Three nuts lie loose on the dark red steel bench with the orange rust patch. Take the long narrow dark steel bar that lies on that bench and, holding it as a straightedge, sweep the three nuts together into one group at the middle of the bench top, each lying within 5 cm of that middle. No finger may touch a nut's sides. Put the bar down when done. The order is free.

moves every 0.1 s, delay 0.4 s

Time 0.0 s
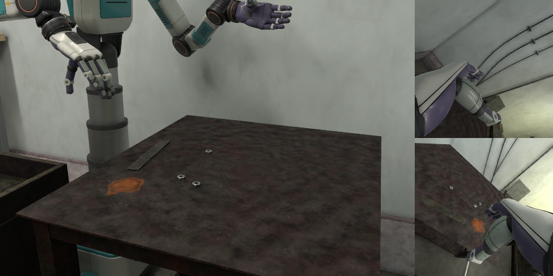C519 R431549477500600500592500462093t515490622i521603619m504605623r487605619l472601598e330504509 L542503541514488402403478489093t515510622i521397619m504395623r487394619l472399598e480536653

hold
Rm500499500
Ri498500500m500485501r500493502l500498501
Ri496500500m500461494r500464501l501481507
Ri495500500m501442477r501442485l504457503
Rm502448465r503438464l509439482
Rm502469470r504460461l509450468
Ri499500500m501488483r503482471l507473470
Rm501496493r501495487l503492483
Rr500498494
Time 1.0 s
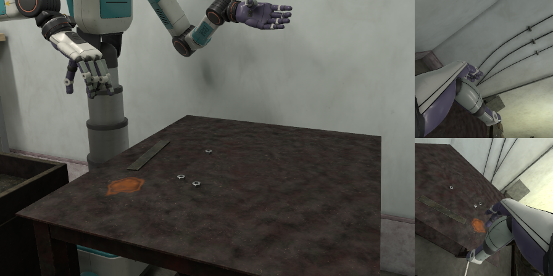C519 R431549477500600500592500462075t515490622i517603619m505557612r487560616l474572605e330504509 L542503541514488402403478489093t515510622i521397619m504395623r487394619l472399598e480536653

R504504503499499499500t500504500i500497501l501499497e503509505
R511509508498498497500t500508500i500494502r500500498e508523513
R522517516495496495500t500510500i499491503e513532519
R532523525492495493500t500511500i499490503e517536523
R537527531492494491500t500510496i499489497e519536527
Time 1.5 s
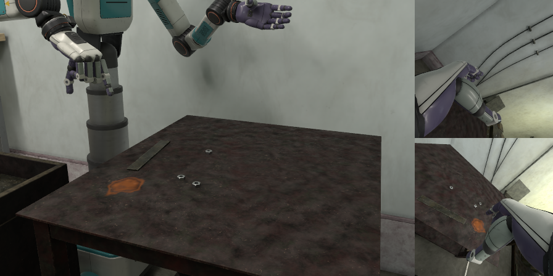C519 R432549477500600500592500462065t515490622i516603619m506536587r491531579l481533572e330504509 L542503541514488402403478489093t515510622i521397619m504395623r487394619l472399598e480536653

R538531532493494491500t500512489i500489491
R535535526502495496500t500510487i501489485
R530538519515497503500t501509488i502490486
R524539513522498507500i501497493
R519538509522499507500t501505496i501497496
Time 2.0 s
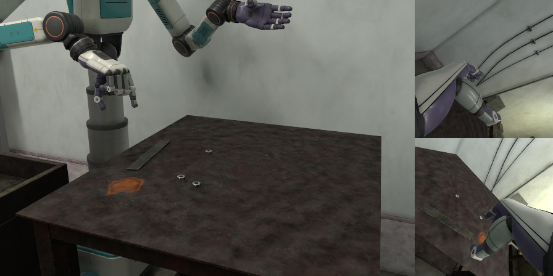C519 R447561488512599489594485471042t515505620i515589621m506536587r491531578l481532571e338520519 L542504541514488402403478489093t515510622i521397619m504395623r487394619l472399598e480536653

R512533507517499505500t500502499i500501500
R507527504510499503500t500507499i501494498m500499498r500499498l501500498
R503518502505500502500t500501500i500498500m500501500r500500499l501500500
Rt500505499i500494498m500500499l501500500
Rt501510497i502489496m500499497r500499496l501500497
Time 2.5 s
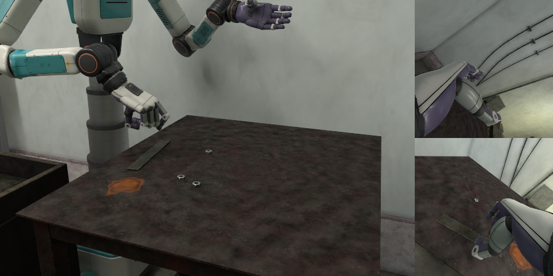C519 R461582498506598518596499473025t517518606i516578606m506536587r491531578l481532571e354533514 L542503541514488402403478489093t515510622i521397619m504395623r487394619l472399598e480536653

Rt500499499i500501500m500500501r500500501l501501501
Rr500500501
R500505500l500501502
R500513499l500500501
R500518499
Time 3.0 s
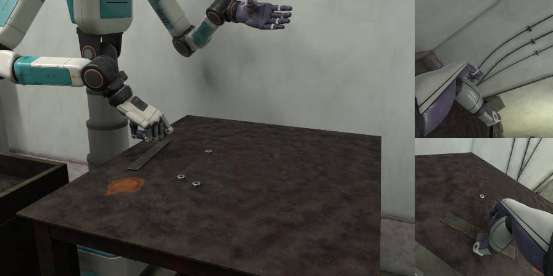C519 R462588499503597524596504473011t517526605i518569603m507535584r491531576l482532568e358534512 L542503541514488402403478489093t515510622i521397619m504395623r487394619l472399598e480536653

R500519499
R500514500
hold
hold
R499499500
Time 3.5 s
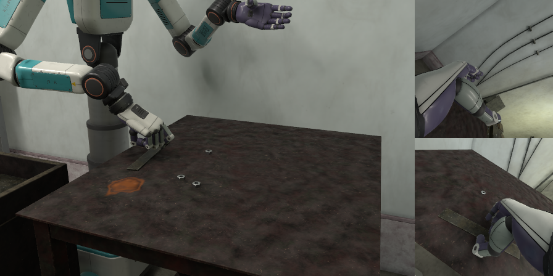C519 R463594499503597524596504473021t516520605i517576605m506536587r491531578l482532570e359535512 L543504541514488402403478489093t515510622i521397619m504395623r487394619l472399598e480536653

hold
R499501500
R499503500
R499505500
R500504500 L499499501
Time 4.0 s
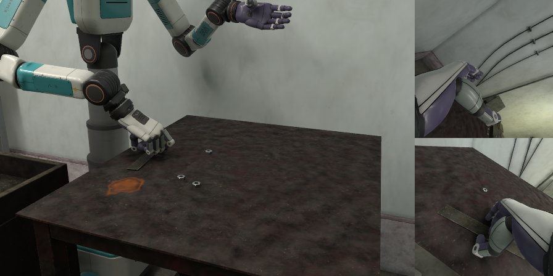C519 R463597499503597524596504473021t516520605i517576605m506536587r491531578l482532570e360536513 L542503542514488402403478489093t515510622i521397619m504395623r487394619l472399598e480536653

R501505500 L501500502
R500506501
R499500500500500500500 L499500499
Ri499502502 L500500498
R500500500
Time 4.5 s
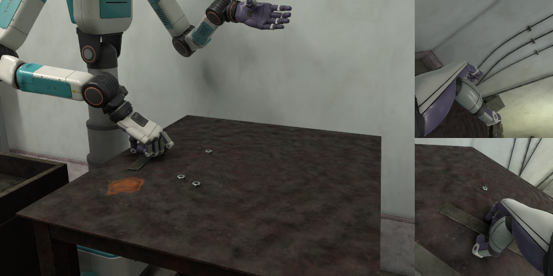C519 R462598499504597524596503473020t516520605i517575604m506536587r491531578l482532570e359536513 L542503541514488402403478489093t515510622i521397619m504395623r487394619l472398598e480537653

Ri499502502
hold
hold
R500501501t500502499i500498500
Rt501504499i501495500
Rt501504499 L500500501
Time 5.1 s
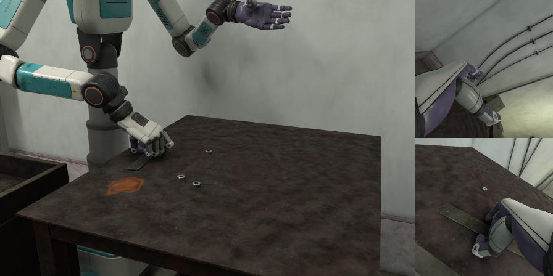C519 R463598498504597524596503473020t517520605i517575605m507536587r491531578l482532570e359536513 L542503541514488402403478489093t515510622i521397619m504395623r487394619l472399598e480537653

Ri501495500 L500499501
Rt500499500i500495500
Ri500495500
Ri500495500
Ri501495500
Ri501495499
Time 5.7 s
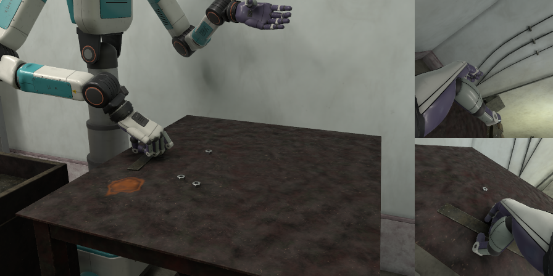C519 R463598499504597524596503473014t517523604i518569605m507536587r491531578l482532570e360536513 L542503541514488402403478489093t515510622i521397619m504395623r487394619l472398598e480537653

Rt500502499i500499499r500500499
Rt500505499i500498498m500499498r500499497l501500498
Rm500498496r500499496l501499497
Rt500505499i501495498r500499496l501499496 L500500500
R500500500m500498496r500499496l501499496
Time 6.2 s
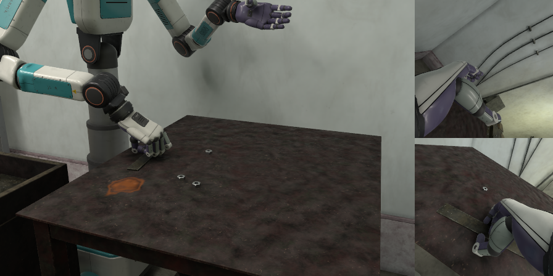C519 R463598499504597524596503473012t517522604i518563605m507536587r491531578l482532570e360536513 L542503541514488402403478489093t515510622i521397619m504395623r487394619l472398598e480537653

Rm500499496r500499496
Rt500504497r500499496l501500498
Rt500505497i501494498m500499497r500500496l501500498
Rm500499497l501500498
R500500500t500506496i501493497m500500497r500500497
Ri501492496m500500497r500500497l501500499
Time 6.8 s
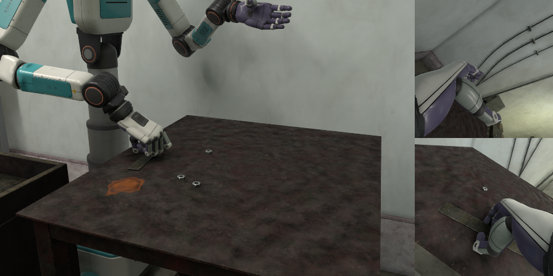C519 R462598499504597524596503473008t517525605i518563604m507534582r492530573l482531565e359536513 L542503541514488402403478489093t515510622i521397619m504395623r487394619l472398598e480537653

R500499500t499507496i501491496r500500497
Rt500507495i502490495m500500498r500500497l501500499
R500498500
Rt500508495i502488494m500500498r500500497l501500499
R501497500t499507495i501489494m500499497r500500496l501500498
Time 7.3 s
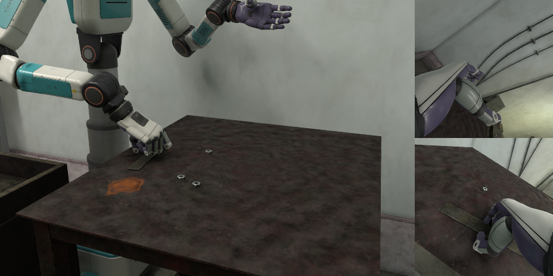C519 R462598499504597524596503473007t518526606i518564604m507533577r492529569l483531562e359536513 L542503541514488402403478489093t515510622i521397619m504395623r487394619l472398598e480537653

R501495500i501488494m500499496l501500498
R500488500r499500496l501500498
R500482500t499508495i503487493m500500497
R501477500t499509495i503486492
R503477500500502500500t499510494i503485491
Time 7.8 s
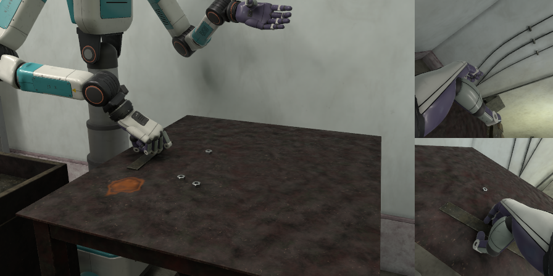C519 R463597499504597524596503473007t518527605i518564605m507533573r492529566l483531559e359536513 L542503541514488402403478489093t515510622i521397619m504395623r487394619l472398598e480537653

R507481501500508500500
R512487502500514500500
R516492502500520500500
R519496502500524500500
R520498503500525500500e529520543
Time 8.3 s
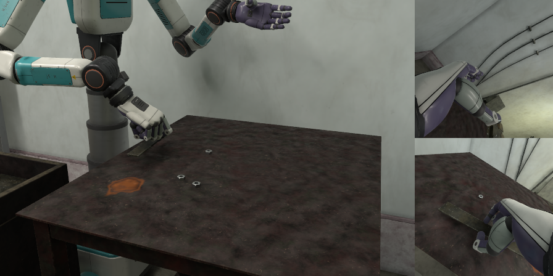C519 R464587499505597524595503470007t518527606i518564605m507532570r492529564l483531557e358535512 L542503541514488402403478489093t515510622i521397619m504395623r487394619l472398598e480537653

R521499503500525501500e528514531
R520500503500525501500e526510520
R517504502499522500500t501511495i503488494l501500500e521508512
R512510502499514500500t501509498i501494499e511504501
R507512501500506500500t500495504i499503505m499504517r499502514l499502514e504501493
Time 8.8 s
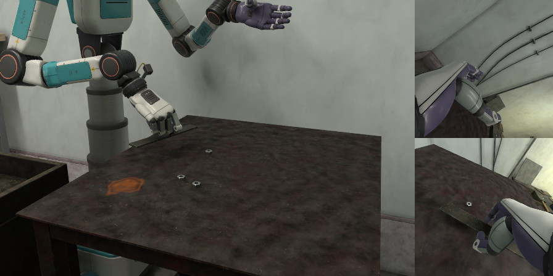C519 R473584500514597521576503435006t518527606i518564605m507532570r492529564l483531557e369544531 L542503541514488402403478489093t515510622i521397619m504395623r487394619l472398598e480537653

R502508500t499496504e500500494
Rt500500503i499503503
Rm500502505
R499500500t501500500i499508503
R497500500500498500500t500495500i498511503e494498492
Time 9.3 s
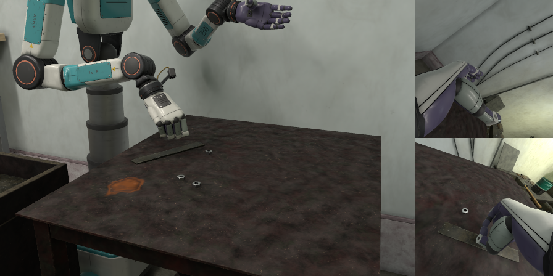C519 R480588500518597516555503417000t518537602i520550600m506533578r492529571l482531563e378548535 L542503541514488402403478489093t515510622i521397619m504395623r487394619l472399598e480537653

R495500501500497500500t500491499i498513502l501500500e490496487
R493500502500496500500t499491500i498512501
R492501502500495500500t498491501i498511501
R492501502500495500500t499490503i499510501
R494500501500496500500t499493501i499506500
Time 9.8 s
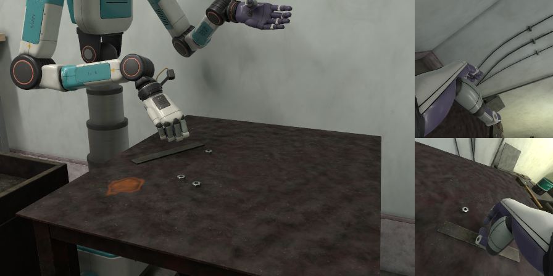C519 R480588500518597516557503418000t518535604i519561605m506536587r491531579l481532571e377547533 L542503541514488402403478489093t515510622i521397619m504395623r487394619l472398598e480537653

R495500501500497500500
R497500501500498500500
Rt500499500
hold
hold
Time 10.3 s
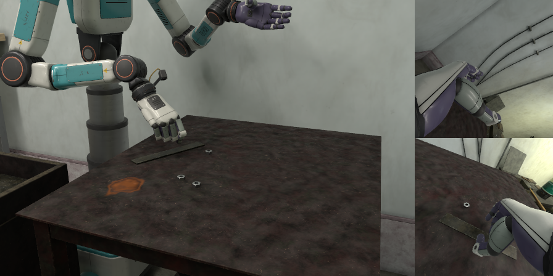C519 R476589501517597518563503422020t516521606i517575606m506536587r491531579l482532570e371545528 L542503541514488402403478489093t515510622i521397619m504395623r487394619l472398598e480537653

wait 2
R499506500
R498512500500499500500
R498515500
R498514500
R498508500
R499502500
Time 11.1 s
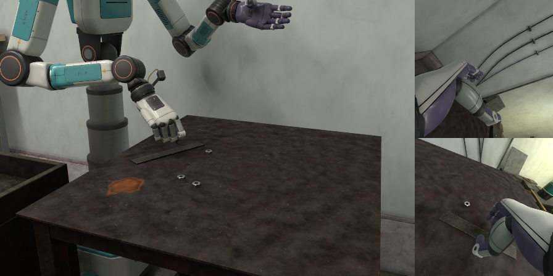C519 R475590501516597518564503423021t516520605i517576605m506536587r491531579l482532570e370544528 L542503541514488402403478489093t515510622i521397619m504395623r487394619l472398598e480537653

hold
hold
R500501500
R500503500
R500504500
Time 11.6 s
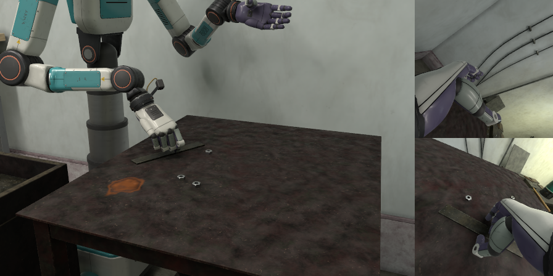C519 R475596501516597518565503424021t516520605i517576605m506536587r491531579l482532570e370544528 L542503541514488402403478489093t515510622i521397619m504395623r487394619l472398598e480537653

R500504501
R500504501
R500504500
R499505500
R499507500
R500500500
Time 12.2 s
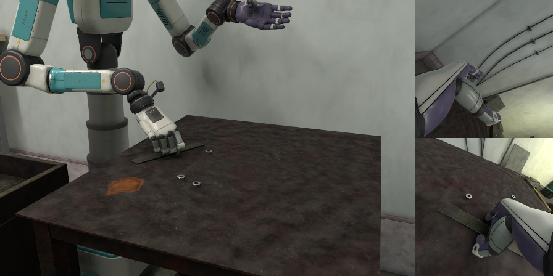C519 R475597501516597518565503424021t516520605i517576605m506536587r491531579l482532570e370544529 L542503541514488402403478489093t515510622i521397619m504395623r487394619l472398598e480537653

hold
R500500500500500500500i499502501
hold
Ri500502501
hold
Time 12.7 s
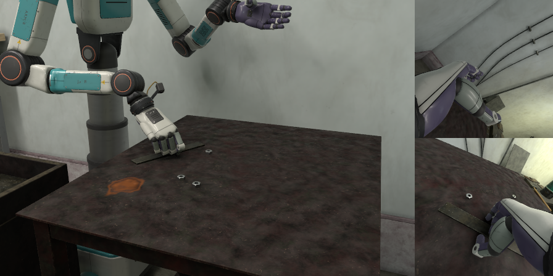C519 R475598501517597518565503424021t516520605i517575604m506536587r491531579l482532570e370544529 L542503541514488402403478489093t515510622i521397619m504395623r487394619l472398598e480537653

R499500500t500502499i500498501
Rt501504499i501496501
Rt501504499i500495500
Rt501504500i501495500
Rt500504500i500495500
Ri500495500
Ri500495500
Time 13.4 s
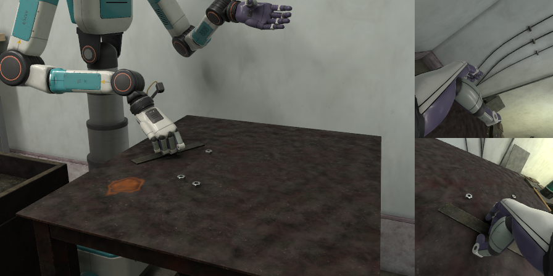C519 R475598501517597518565503424019t516522605i517574606m506536587r491531579l482532570e370544529 L542503541514488402403478489093t515510622i521397619m504395623r487394619l472398598e480537653

Rt500497499i501495499
Rt500500499i500498499r500500499
Rt500503498i500497498m500499497r500499497l501500498
Rm500498496r500499496l501499497
Rt500505498i501495498m500498496r500499496l501499496
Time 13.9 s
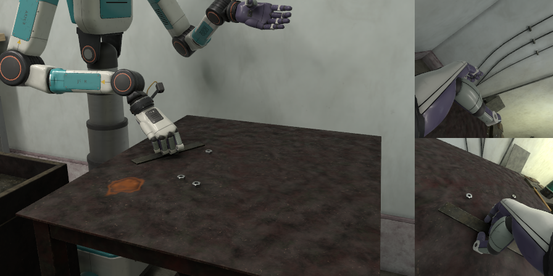C519 R475598501517597518565503424011t517526605i518566605m506536587r491531579l482532570e370544529 L542503541514488402403478489093t515510622i521397619m504395623r487394619l472398598e480537653

R500500500t500505498i501494498m500498496r500499496l501499496
Ri501495499m500498496r500499496
Rm500499496r500499496l501500497
Rt501506497i501494498m500499497r500499496
Rt500506497m500500497
R500500500t500507496i501493497r500500497l501500499
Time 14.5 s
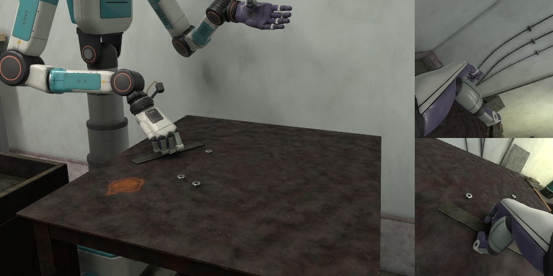C519 R475598501517597518565503424008t517527605i518565604m506534582r491530574l482531565e370544529 L542503541514488402403478489093t515510622i521397619m504395623r487394619l472398598e480537653

Ri501492497m500500498
R502499499t500508496i501491496m500500498r500500497l501500499
R507499494
R512500490t501509495i502490495m500500498r500500497l501500499
R515500486
R516500485t500511494i502489494m500499497r500500497l501500499
R517500483
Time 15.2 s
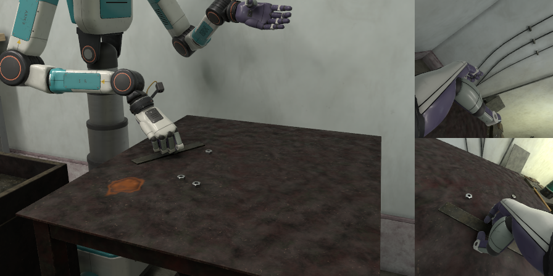C519 R475597501517597518565503424007t518527605i518565605m507533576r492529570l483531562e370544529 L542503541514488402403478489093t515510622i521397619m504395623r487394619l472398598e480537653

R518500481t500512494i502488494m500500497r500500496l501500498
R520500476
R523500473
R524500471t499513493i502487493m500500498r500500497l500500499
R523500472
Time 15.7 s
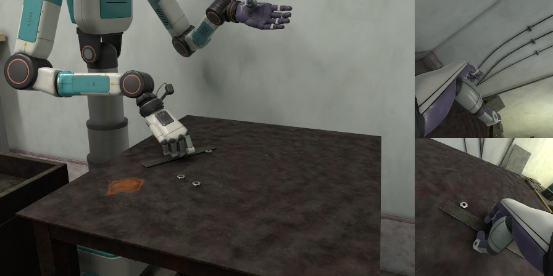C519 R483597494517597518565503424006t518527605i518565604m507533573r492529567l483531560e378546523 L542503541514488402403478489093t515510622i521397619m504395623r487394619l472398598e480537653

R520500475
R517500479
R514500483
R510497489
R503489497
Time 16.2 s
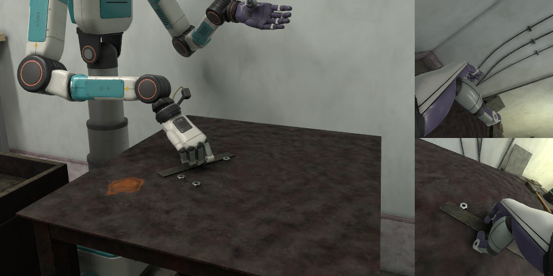C519 R495597480516597518565503424007t518527605i518565604m507533570r492529564l483531557e392547513 L542503541514488402403478489093t515510622i521397619m504395623r487394619l472398598e480537653

R497479503
R493472506
R491472505500498500500t500511494i502488494e487496492
R490480501500492500500t500512493i502487493
R491489497500487500500i503486493
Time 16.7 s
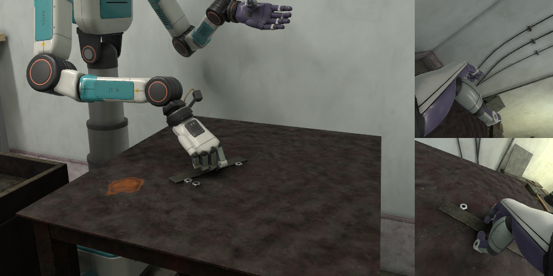C519 R501596472516597518565503424006t518528605i518565605m507533570r492529564l483531557e399545508 L542504541514488402403478489093t515510622i521397619m504395623r487394619l472398598e480537653

R491495495500484500500
R491497495500482500500
R490498495501482500500
R490499493501482500500
R490499493500482500500
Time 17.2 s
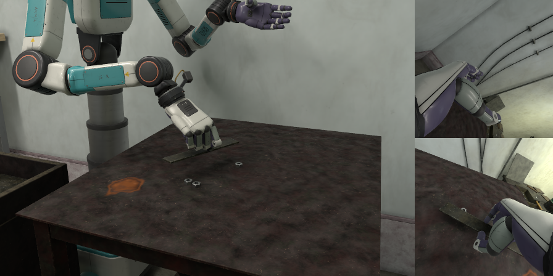C519 R497585473514597519572503431006t518528605i518565605m507533570r492529564l483531557e392542502 L542503541514488402403478489093t515510622i521397619m504395623r487394619l472398598e480537653

R490498493500482500500
R489498493500482500500
R489498492500482500500
R490499493500482500500
R490499493500482500500
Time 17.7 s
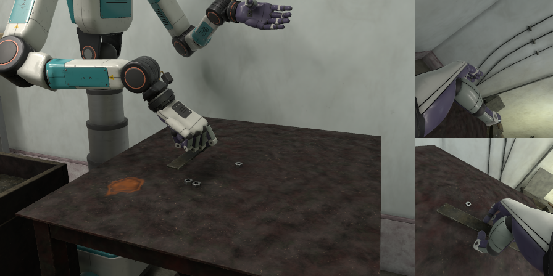C519 R491585470507597523591503459006t517528605i519565605m507533570r492529564l483531557e386533488 L542503541514488402403478489093t515510622i521397619m504395623r487394619l472398598e480537653

R490499493501482500500
R490499493501482500500
R490498493500482500500
R489498493500483500500
R490499494500483500500
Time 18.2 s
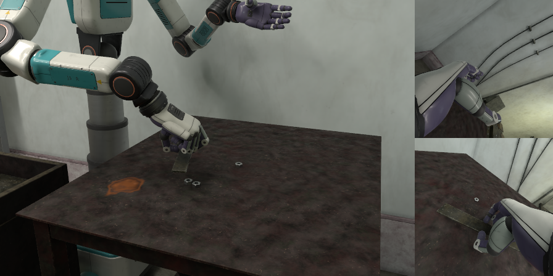C519 R485585467498597524600503493006t517528605i519566606m507533570r492529564l483531557e385525479 L542503541514488402403478489093t515510622i521397619m504395623r487394619l472398598e480537653

R490499494500482500500
R490498493500482500500
R490498493500482500500t501511494i501486491
R490499493500482500500
R490499493500482500500
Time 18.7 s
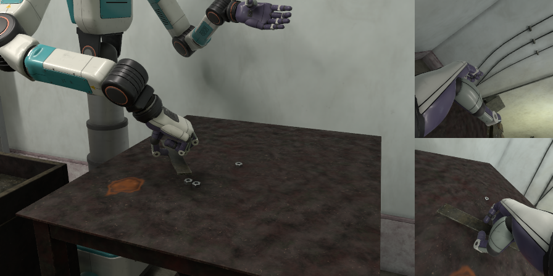C519 R479585463491597523597503526006t517528605i519566606m507533570r492529564l483531557e389521475 L542503541514488402403478489093t515510622i521397619m504395623r487394619l472399598e480537653

R490499493500482500500
R490499494500482500500
R491499495500482500500
R493501496500484501500
R495508497499491501500
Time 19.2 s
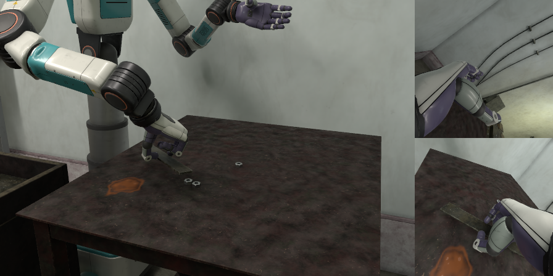C519 R474584459484597518582503557006t518528605i518565605m507533570r492529564l483531557e396519472 L542503541514488402403478489093t515510622i521397619m504395623r487394619l472398598e480537653

R496512498499496500500
R497508499
R499501499500500500500
hold
hold
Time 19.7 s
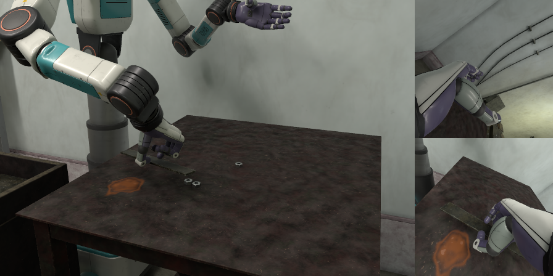C519 R469586456479597513562503578006t519528605i518565605m507533570r492529564l483531557e403518471 L542503541514488402403478489093t515510622i521397619m504395623r487394619l472398598e480537653

R500505500
R500513500
R501517501
R502517502
R506512508
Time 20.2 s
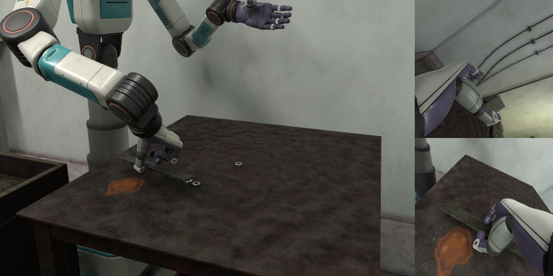C519 R469589455479597512561503579006t519528605i518565605m507533570r492529564l483531557e404519471 L542503541514488402403478489093t515510622i521397619m504395623r487394619l472398598e480537653

R510506514
R514501518
R517500523
R521500527t498512494i503486492
R524500531
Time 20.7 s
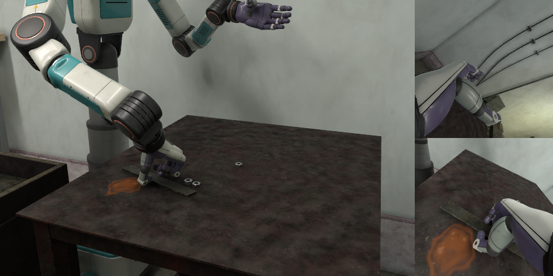C519 R471597458479597513562503579006t519528605i518565605m507533570r492529564l483531557e408522474 L542503541514488402403478489093t515510622i521397619m504395623r487394619l472398598e480537653

R525500534
R526500534
R525500533
R523500531
R518500524
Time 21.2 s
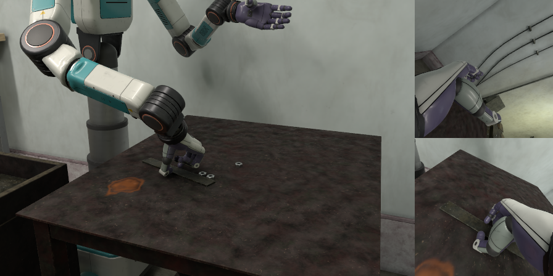C519 R482597472479597512561503579006t518527606i518565604m507533570r492529564l483531557e411525478 L542503541514488402403478489093t515510622i521397619m504395623r487394619l472398598e480537653

R511500515
R501500501
R491500488
R484500479
R481500477
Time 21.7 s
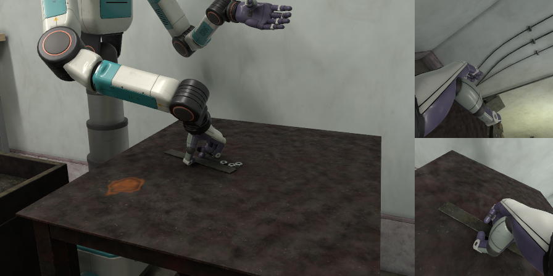C519 R493597487479597512561503579006t518527606i518565604m507533570r492529564l483531557e417529483 L542503541514488402403478489093t515510622i521397619m504395623r487394619l472398598e480537653

R482500479
R486500482
R492500490
hold
hold
